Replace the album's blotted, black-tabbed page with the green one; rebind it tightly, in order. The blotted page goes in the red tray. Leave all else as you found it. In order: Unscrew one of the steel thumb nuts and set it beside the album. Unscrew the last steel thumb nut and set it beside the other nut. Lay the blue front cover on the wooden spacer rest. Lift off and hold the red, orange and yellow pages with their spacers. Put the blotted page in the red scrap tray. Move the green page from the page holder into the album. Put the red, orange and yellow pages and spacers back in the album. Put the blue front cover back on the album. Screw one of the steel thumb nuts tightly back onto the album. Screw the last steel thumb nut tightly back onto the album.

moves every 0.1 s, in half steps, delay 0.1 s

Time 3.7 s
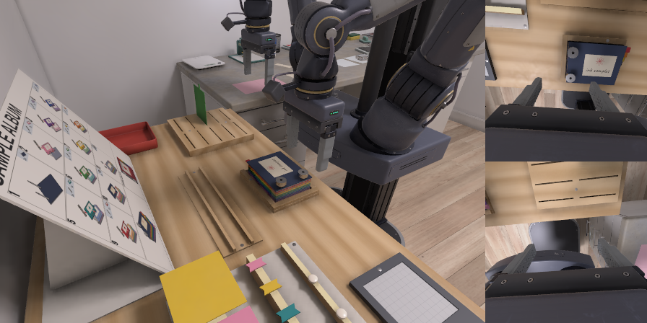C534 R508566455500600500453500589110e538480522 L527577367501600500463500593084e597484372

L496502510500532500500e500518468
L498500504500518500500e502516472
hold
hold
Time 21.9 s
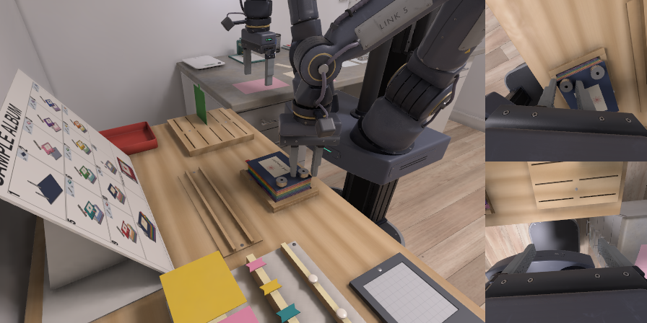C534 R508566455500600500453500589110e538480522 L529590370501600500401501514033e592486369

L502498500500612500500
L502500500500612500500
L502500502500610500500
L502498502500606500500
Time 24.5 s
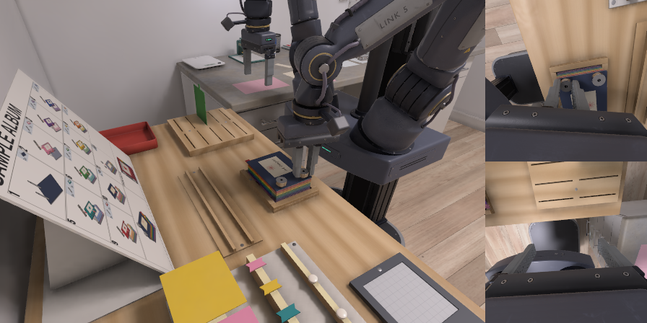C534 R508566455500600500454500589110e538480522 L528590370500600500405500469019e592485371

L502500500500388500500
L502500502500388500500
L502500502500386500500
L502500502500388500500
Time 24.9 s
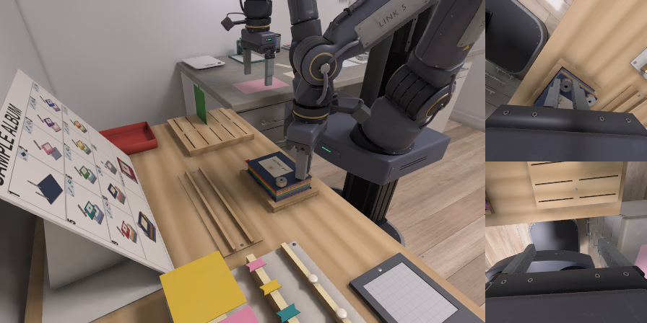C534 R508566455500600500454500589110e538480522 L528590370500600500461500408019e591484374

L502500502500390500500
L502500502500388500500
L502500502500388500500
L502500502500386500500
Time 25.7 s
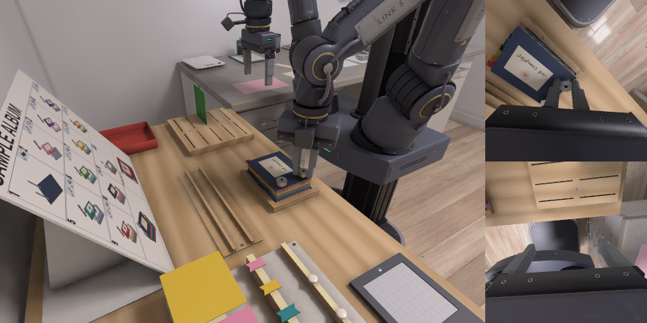C534 R508566455500600500453500589110e538480522 L528590370500600500596500471019e589482379

L502500502500388500500
L502500502500390500500
L502500502500388500500
L500500502500386500500
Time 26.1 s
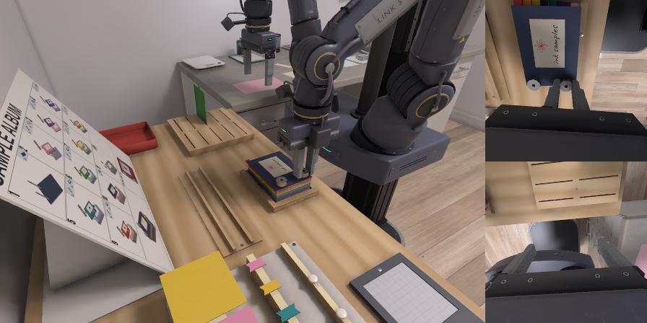C534 R508566455500600500453500589110e538480522 L529590370500600500586500550019e588481382

L500500502500390500500
L500500502500388500500e492498510
L500500502500396500513
L500500500500434500500
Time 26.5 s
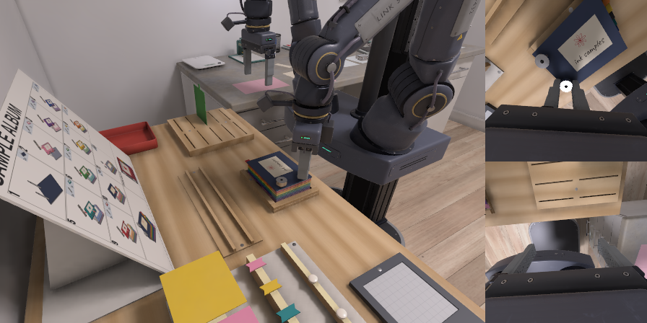C534 R508566455500600500453500589110e538480522 L529590370500600500520500598019e586480385

L500500500500474500500
hold
L502498502
hold
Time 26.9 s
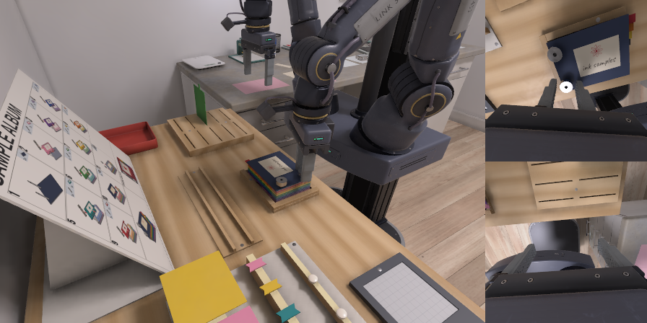C534 R508566455500600500454500589110e538480522 L528590370500600500490500599032e585480386

hold
hold
L502498500500548500500
L502498500500594500500
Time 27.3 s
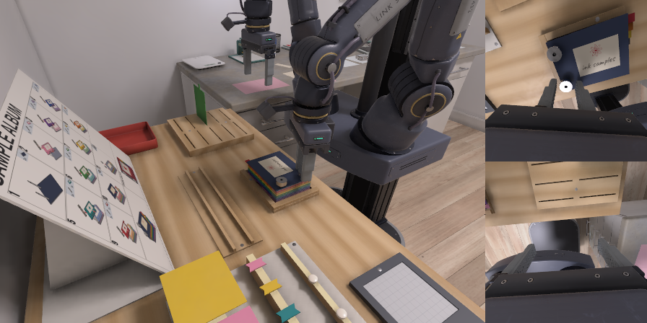C534 R508566455500600500453500589110e538480522 L529590370500600500493500600032e585480386

L502498500500612500500
L500500500500610500500
L500500500500612500500
L502498502500612500500
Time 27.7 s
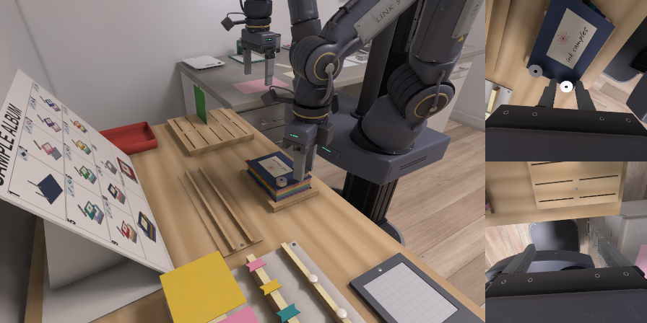C534 R508566455500600500453500589110e538480522 L528590370500600500569500572032e587481383

L502498502500612500500
L502498500500612500500
L502500500500612500500
L502500502500612500500
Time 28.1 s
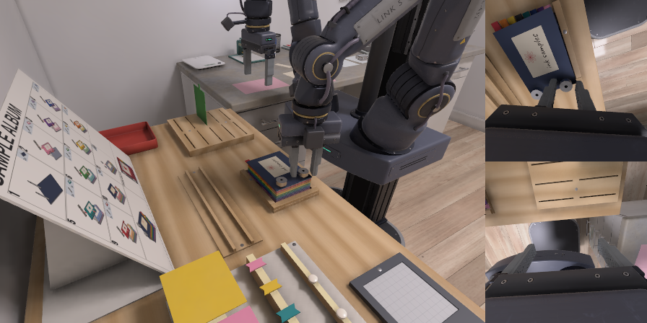C534 R508566455500600500453500589110e538480522 L528590370500600500600500497032e588482380

L500498502500612500500
L500498500500612500500
L502498500500612500500
L502500502500612500500
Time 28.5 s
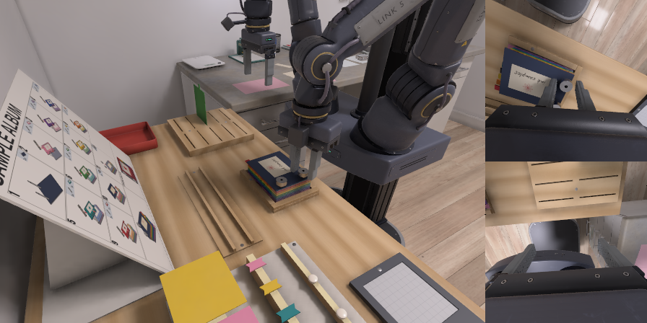C534 R508566455500600500453500589110e538480522 L528590370500600500565500424032e589483377

L502500502500612500500
L502500500500612500500
L502498500500612500500
L502498500500612500500
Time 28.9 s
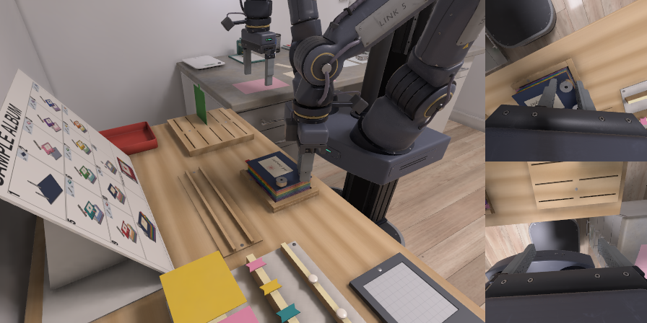C534 R508566455500600500453500589110e538480522 L529590370500600500487500401032e591484375

L500498500500612500500
L500500502500614500500
L502500502500610500500
L502498502500612500500
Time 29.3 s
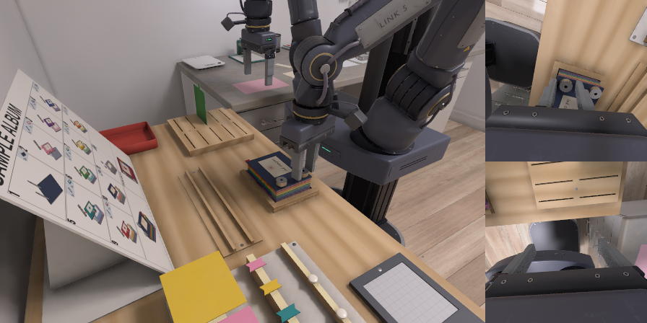C534 R508566455500600500453500589110e538480522 L528590370500600500418500443032e591485372

L502498500500612500500
L500498500500614500500
L500498500500614502500
L502500502500612502500
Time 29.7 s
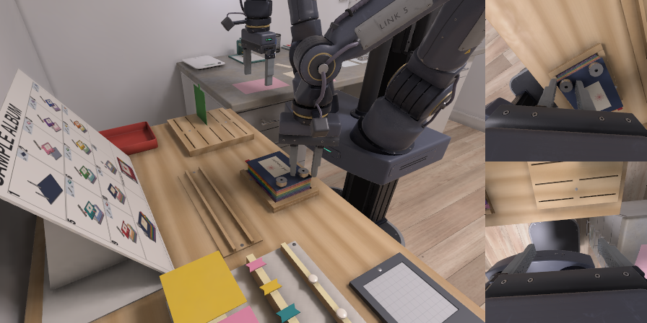C534 R508566455500600500453500589110e538480522 L528590370500600500403500524032e592486369

L502500502500612500500
L502498502500610500500
L502498500500612500500
L502500500500604500500e506512480
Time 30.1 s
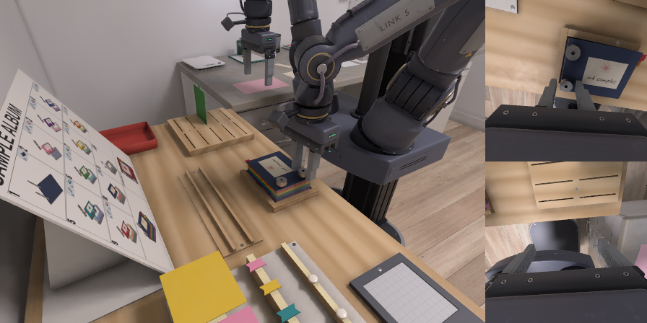C534 R508566455500600500453500589110e538480522 L529590370500600500452500588032e593488367

L500500502500566500500
L500498500500524502500
L500498502
L502498502500498500478
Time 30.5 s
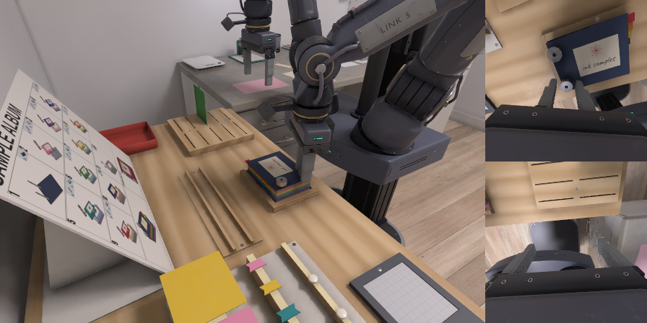C534 R508566455500600500453500589110e538480522 L528590370500600500491500600032e594489364

hold
hold
hold
hold
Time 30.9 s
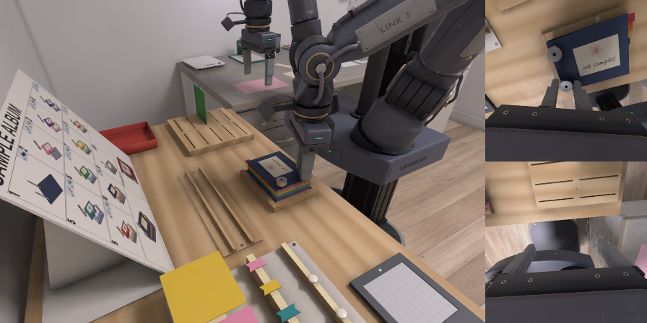C534 R508566455500600500453500589110e538480522 L529590370500600500490500600020e594489364

hold
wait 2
L502500500500454500500
L502500500500408500500
L502500500500388500500
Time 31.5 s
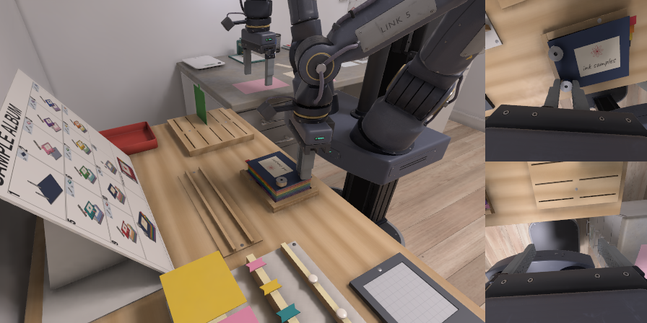C534 R508566455500600500453500589110e538480522 L529590370500600500478500598019e594489365

L502500500500388500500
L502500500500390500500
L502500500500388500500
L502500502500388500500
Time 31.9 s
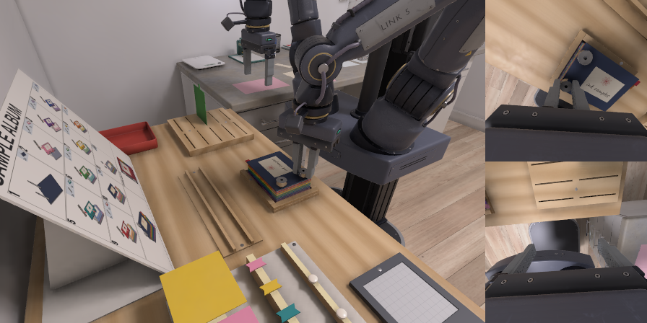C534 R508566455500600500453500589110e538480522 L529590370500600500413500549019e593487368

L502500502500388500500
L502500502500390500500
L502500500500390500500
L502500500500390500500
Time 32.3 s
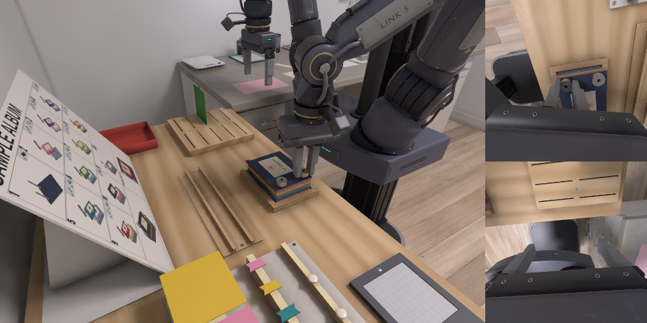C534 R508566455500600500453500589110e538480522 L528590370500600500405500468019e592485371

L502500500500386500500
L502500500500386500500
L502500502500390500500
L502500502500388500500
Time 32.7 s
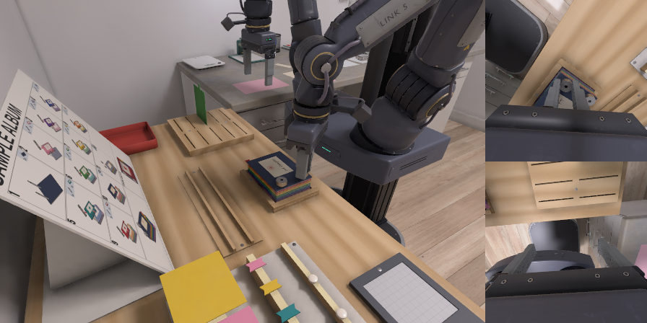C534 R508566455500600500453500589110e538480522 L528590370500600500460500408019e591484374

L502500502500388500500
L502500502500390500500
L502500502500390500500
L502500502500388500500
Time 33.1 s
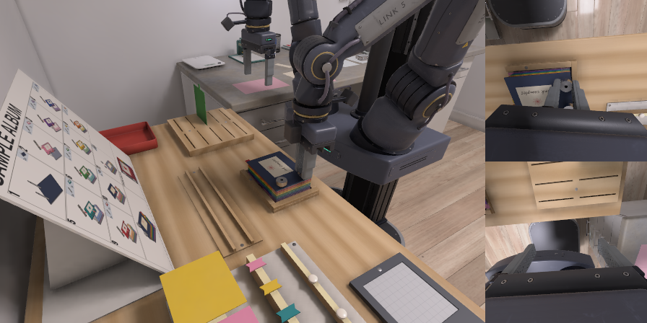C534 R508566455500600500453500589110e538480522 L528590370500600500541500409019e590483376

L502500502500388500500
L502500502500386500500
L502500502500386500500
L502500502500388500500
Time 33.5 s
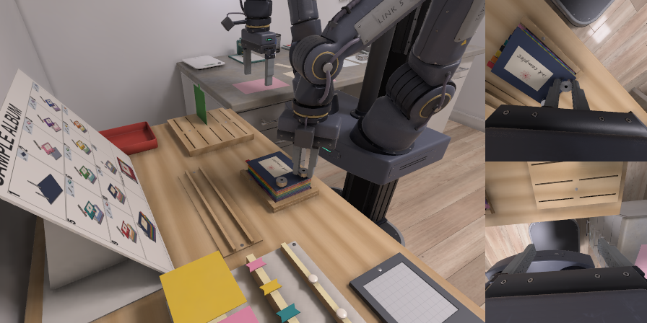C534 R508566455500600500453500589110e538480522 L529590370500600500595500470019e589482379

L502500502500390500500
L502500502500390500500
L502500502500388500500
L502500502500390500500
